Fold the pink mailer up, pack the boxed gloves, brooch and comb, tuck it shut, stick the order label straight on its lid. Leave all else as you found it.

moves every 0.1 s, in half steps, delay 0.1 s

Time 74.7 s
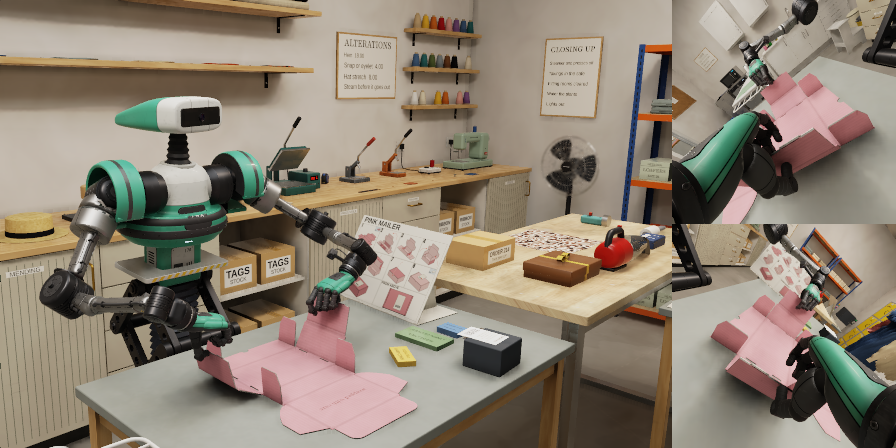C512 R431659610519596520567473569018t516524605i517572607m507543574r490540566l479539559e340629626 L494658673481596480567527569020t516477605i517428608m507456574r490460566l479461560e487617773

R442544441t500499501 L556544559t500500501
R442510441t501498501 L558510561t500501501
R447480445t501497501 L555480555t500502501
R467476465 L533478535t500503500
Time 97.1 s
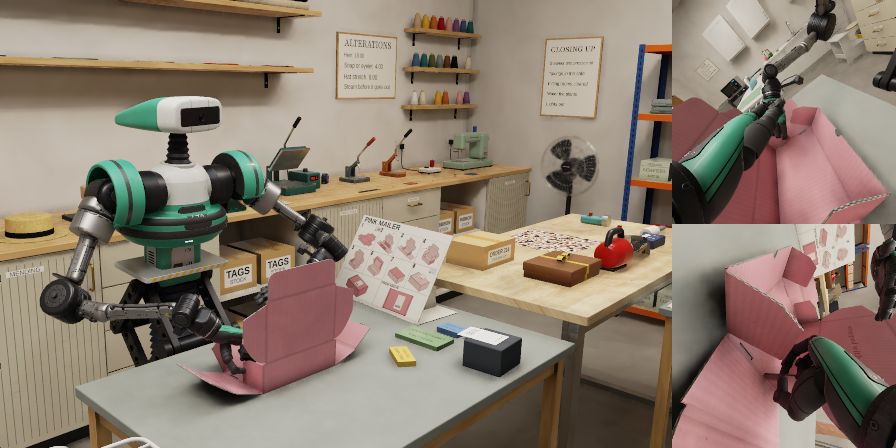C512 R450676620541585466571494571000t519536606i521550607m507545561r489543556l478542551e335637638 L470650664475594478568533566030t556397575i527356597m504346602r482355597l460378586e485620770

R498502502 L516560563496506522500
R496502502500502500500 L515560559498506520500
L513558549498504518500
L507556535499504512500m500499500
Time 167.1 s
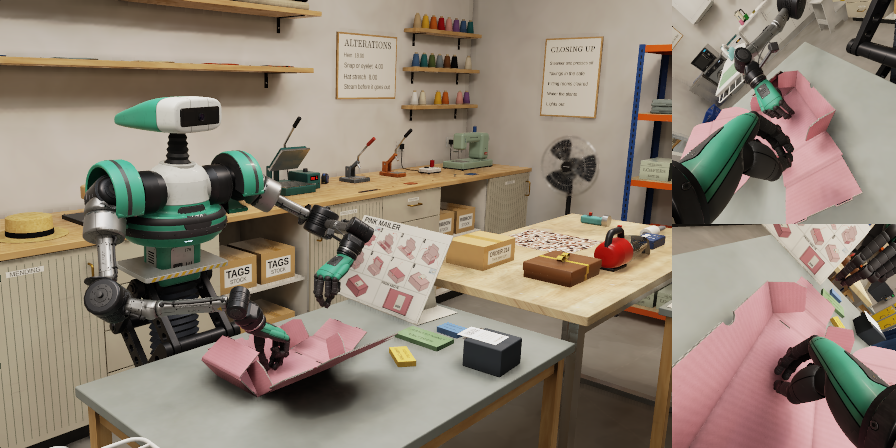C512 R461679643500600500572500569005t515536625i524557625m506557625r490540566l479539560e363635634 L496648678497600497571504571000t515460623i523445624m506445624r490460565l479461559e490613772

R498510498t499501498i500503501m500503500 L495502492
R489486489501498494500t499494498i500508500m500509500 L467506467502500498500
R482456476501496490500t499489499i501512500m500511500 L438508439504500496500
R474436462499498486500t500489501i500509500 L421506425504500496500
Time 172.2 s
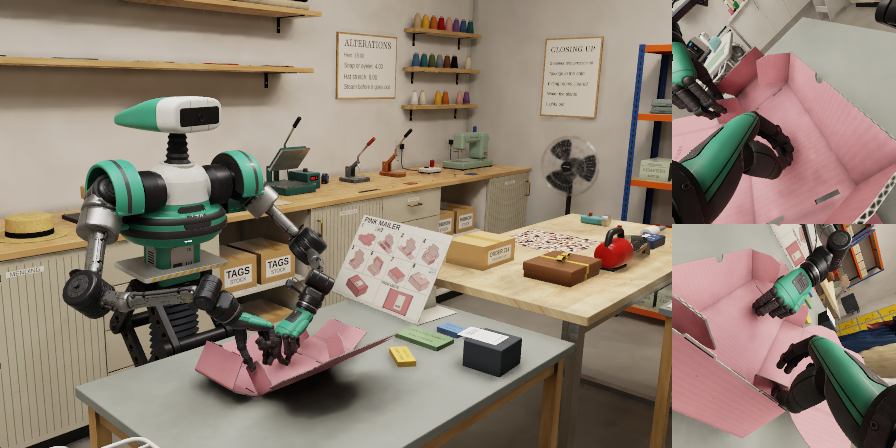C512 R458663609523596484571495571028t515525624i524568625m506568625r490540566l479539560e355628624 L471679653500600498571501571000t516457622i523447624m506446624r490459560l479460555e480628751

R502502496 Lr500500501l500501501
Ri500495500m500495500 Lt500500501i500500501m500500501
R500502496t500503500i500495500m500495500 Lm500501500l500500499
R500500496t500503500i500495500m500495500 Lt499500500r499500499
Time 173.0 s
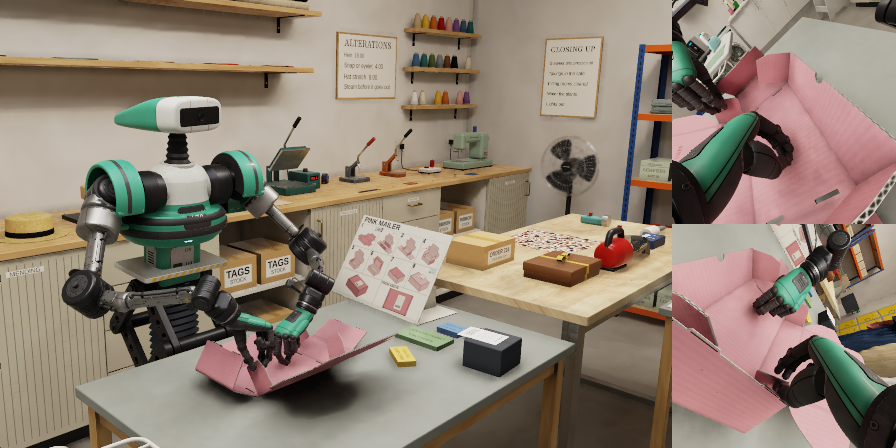C512 R457663608523596483571495571010t515532625i524557626m506556626r490540566l479539560e355628624 L471679653500600499571501571000t516457622i523446624m506445624r490459560l478460554e480628751

Rt500506500i500495500 Li501498501
Rt500506500 Lr500500502l501501502
Rt500504498i499498498m500497498 Lt499503501
Rt501508497i498496498m499495497r500500498l500500498 Lt499502501
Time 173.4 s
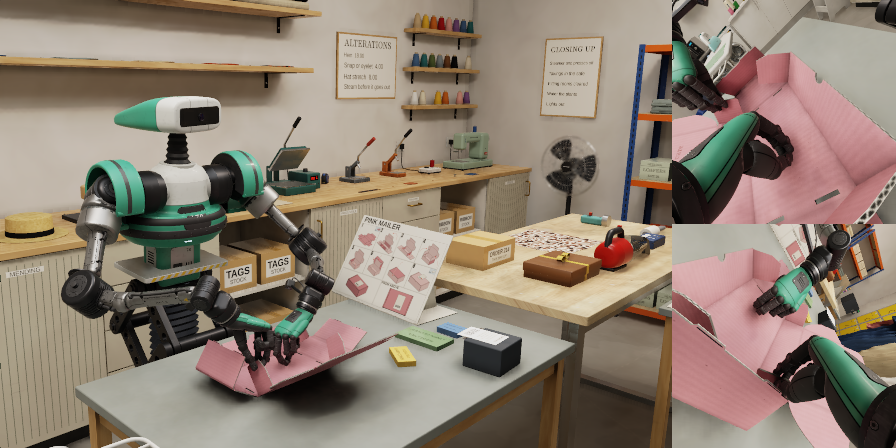C512 R457663608523596484571495571000t515536625i524552626m506552626r490540566l479539560e355628624 L471679653500600498571501571000t516458622i523447624m506445624r490459562l479460556e480628751

R502502500500500498500t501512495i498494497m499493496r500500497 Lr500500499l500500499
R494502505495500494500i499495498m499494497r500500497l501500497
R487502511491500491500i499494498r500500497
R478506520489502487500r500500497l501501497 Lt499503501
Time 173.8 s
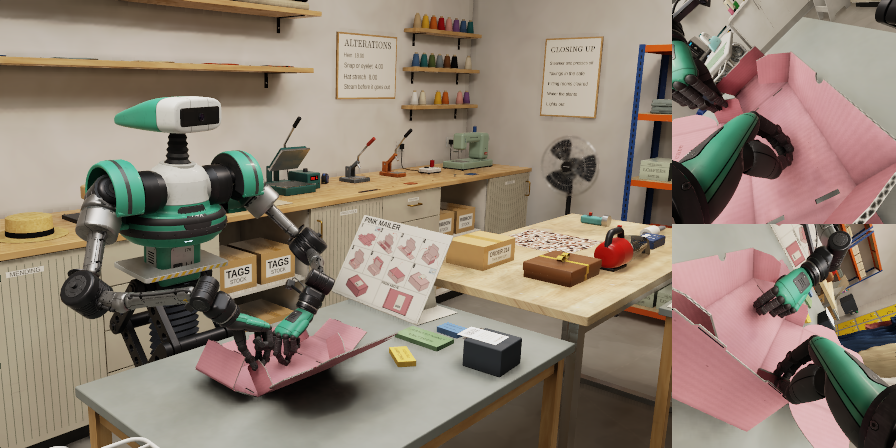C512 R457663608525595482570495571000t515537624i524551625m506551625r490540563l479539558e353628625 L471679653500600498571501571000t516457623i523447624m506445624r490459562l479461556e480628751

R474510526485502485500m500493497r500500497
R471514531485502485500 Lt499504501r500500501l500500501
R471520531487500485500t502512496i499495498m500494497r500501497l500500498 Lm500499501
R472524529489500487500
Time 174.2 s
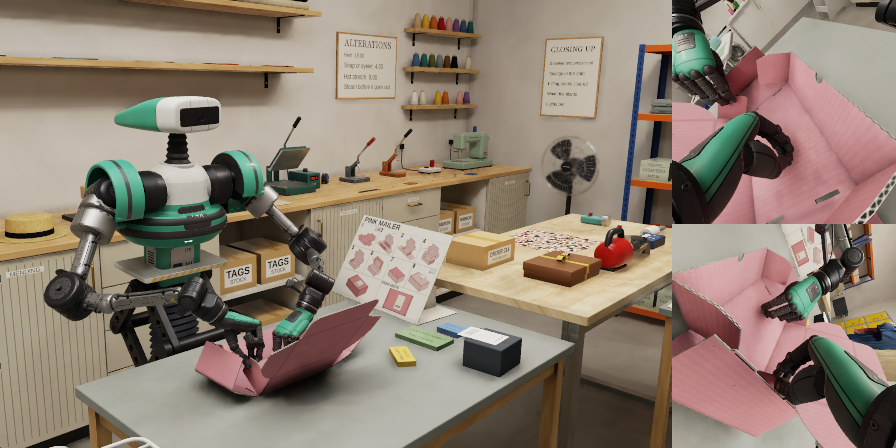C512 R452664613534590472571495570000t515537624i524550625m506550625r490540560l479540555e341631628 L471679653500600498571501571000t516457623i523447624m506445624r490459562l478461556e480628751

R476526526491500491500 Lt499503501
R480526522493500495500r499501498l500501498 Lt499502501m500500501l501500500
R486524517495500494500 Lr500500499
R489520513496500496500 Ll501500499
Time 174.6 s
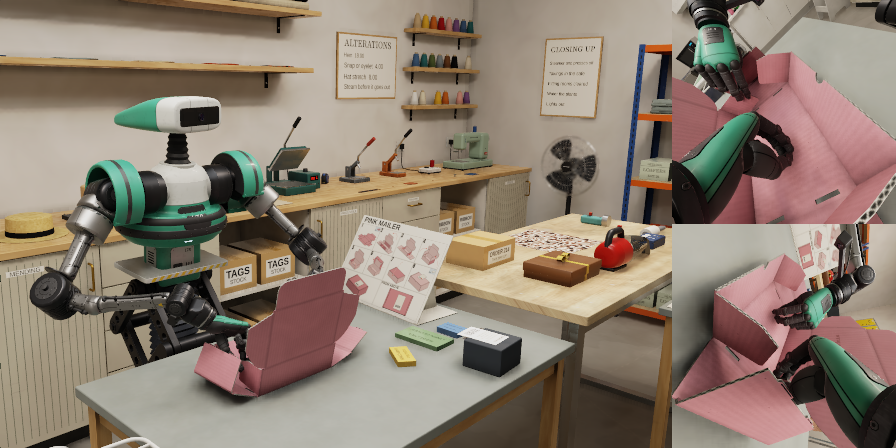C512 R447669618541585465571495571000t514537624i524550625m507550625r490541558l479540552e331632632 L471679653500600498571501571000t516458622i523447624m506445624r490459563l478461557e480628751

R493514507r500502499l500501499 Lt499503501
R496508504500500500500 Lm500499500
R500506502 Lt499504501i500497501r500500501l500500501
hold
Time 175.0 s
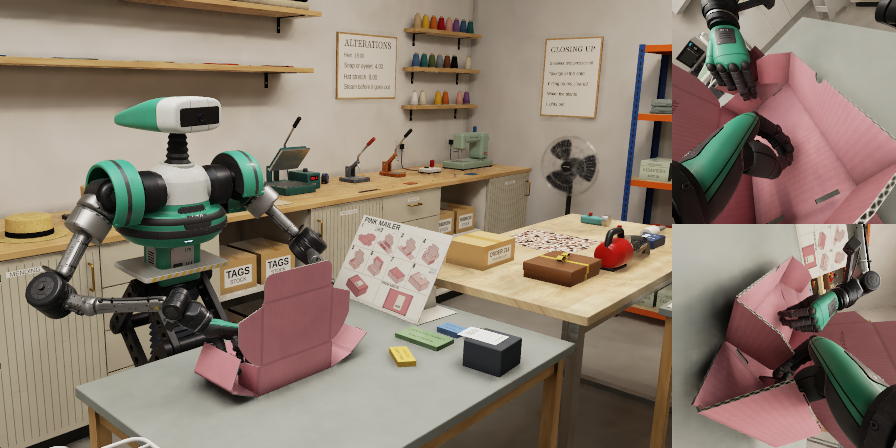C512 R445671619543583463571495571000t514537624i524550625m507550625r490543556l478542551e328632634 L471679653500600498571501571000t516457623i523447624m506445624r490459562l479461556e480628751

hold
Rt504513496 L498470498504500500500t499501501i500499501m500501500
L494438499502500504500t500499500r500500498l500499498
L492410503491500511500t500504501i501498501m500498501r500500502l500500502
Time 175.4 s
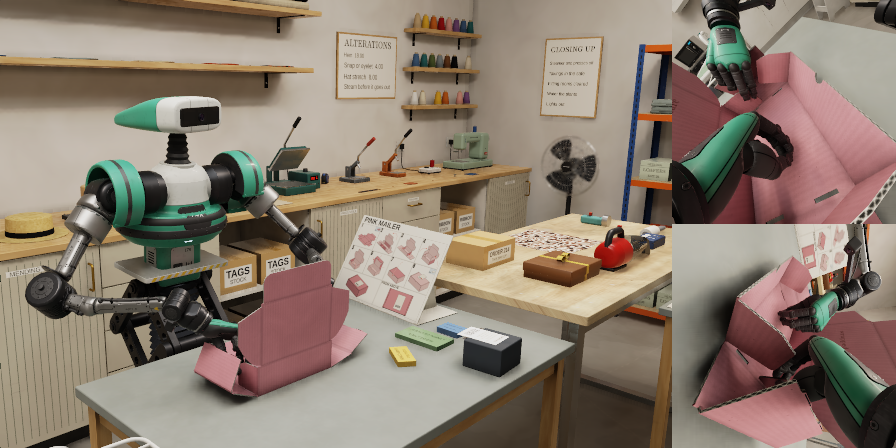C512 R446671619543582463571495571000t514537624i524550625m507550625r490543556l478542551e328632634 L471677653500600500571500571000t515459623i523445625m506445624r490459563l479461557e481627751

L492410523484500520500r500501503l500500502
L495422531480500522500
L498460520r500500502l501500501
L501490506497500506500
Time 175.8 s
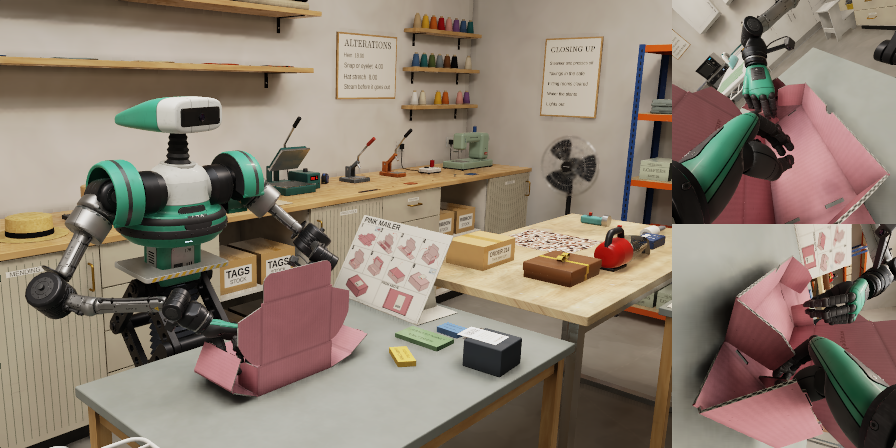C512 R446671619543583463571495571000t514537624i524550625m507550625r490543556l478542551e328632634 L469659656489599490570514570004t515462624i524443626m506443625r490460565l478460558e483625758

hold
Rt505513496 Ll500500501
R500500500500500500500
hold
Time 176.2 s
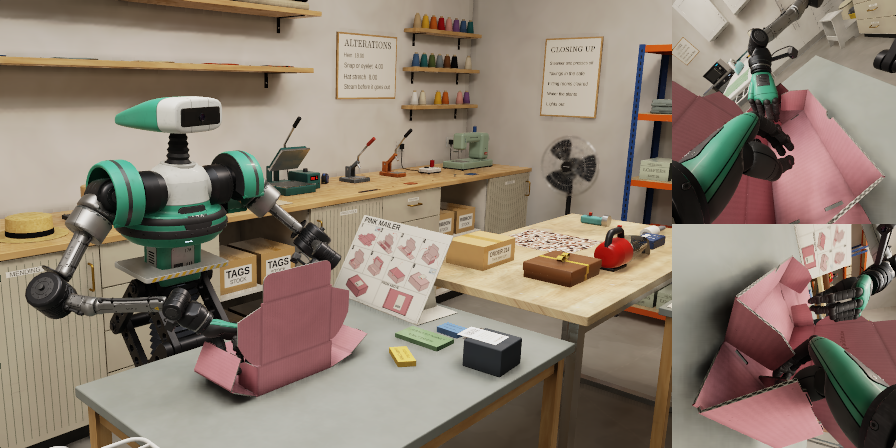C512 R446671620543583463571495571000t514537624i524550625m507550625r490543556l478542551e328632634 L469658657487598489570517570005t515463624i524443626m506443625r490460566l479461559e483625759

hold
hold
hold
L499462514489500509500
L498428526478500518500
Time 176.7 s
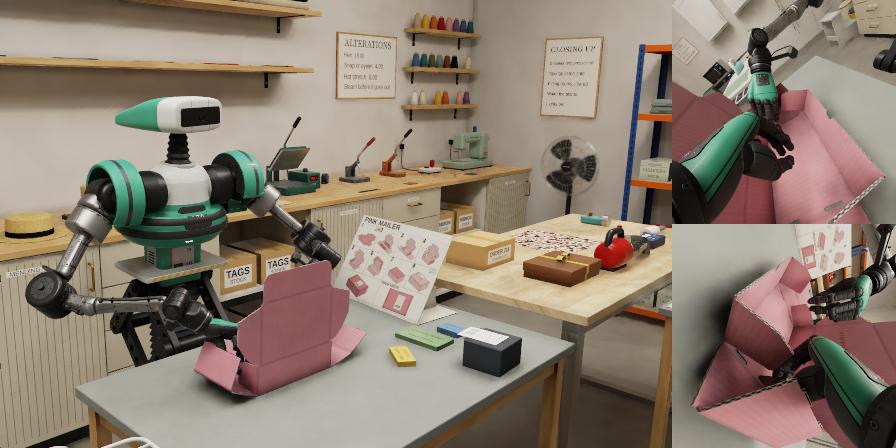C512 R446671620543582463571495571000t515537624i524550625m507550625r490543556l478542551e328632634 L469658657487598489570517569005t515463624i524443626m506443625r490460566l479461560e483625759

L500442522481498514500
hold
L500498500500500502500
hold
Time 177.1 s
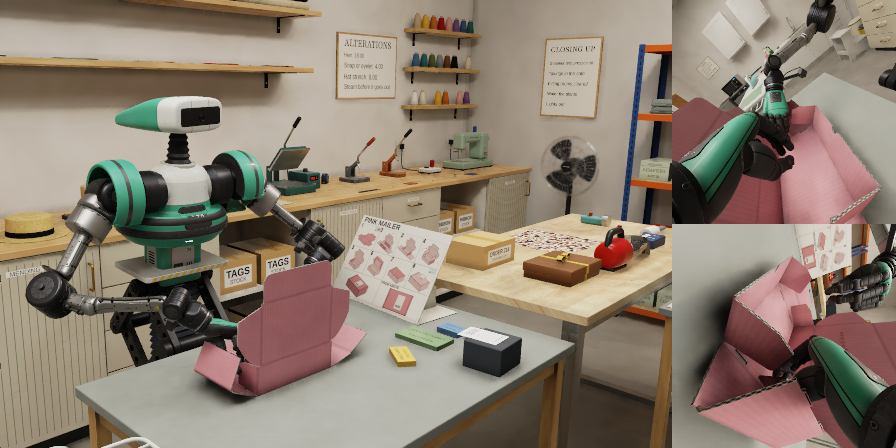C512 R446671620543582463571495571000t515537624i524550625m507550625r490543556l478542551e328632634 L468648660479595478567531567005t515463624i524443626m506443625r490460566l479461560e483625766

Li500499500
Lt514495500i501491502m501495502r500500501
Lt537480491i504455499m501474505r500500516l500501506
Lt546464476i504437488m500435499r496474548l497494527
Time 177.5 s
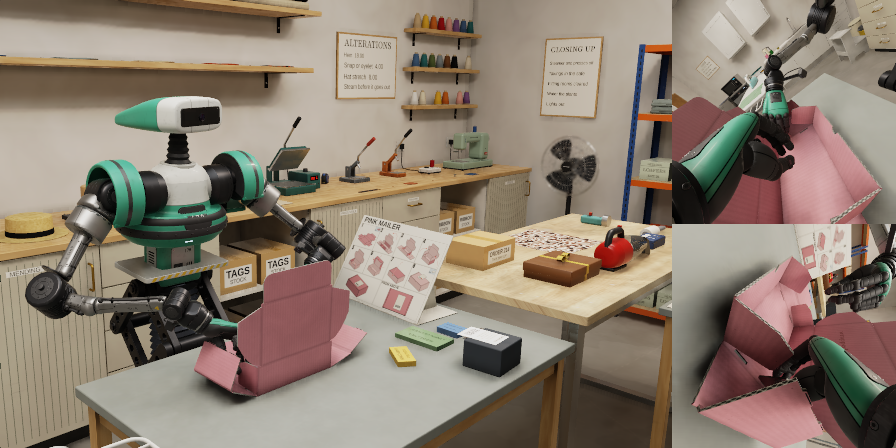C512 R446671620543583463571495571000t515537624i524550625m507550625r490543556l478542551e328632634 L468648660478595478567531567006t519462624i524440626m506441626r490460567l479461560e483625765

Lt532453462i503431470m498425485r493422545l487459543
Lt503451458i499458474m497438472r493403513l478426522
Lt494469471i498480483r497427482l485428496
Lt490486489l496460484
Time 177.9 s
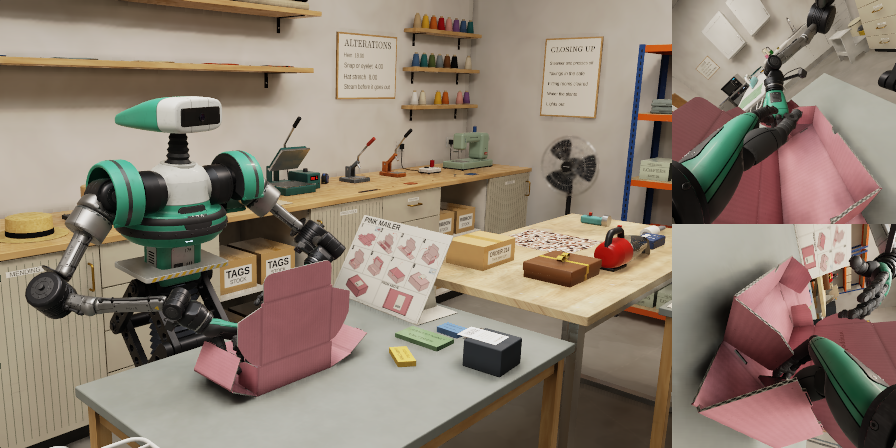C512 R446671620543583463571495571000t515537624i524550625m507550625r490543556l478542551e328632634 L468648660478595478567531567034t568411585i528362603m505360615r483388619l462421605e483625765

Lt493497499i500498497m500495495r500490490l501489491
L500506504500500502500l501495495
R498502500t505514496i498495498m499495498 L508526519499502510500t498499500i500499499l501496496
R498504500 L517548537498506518500
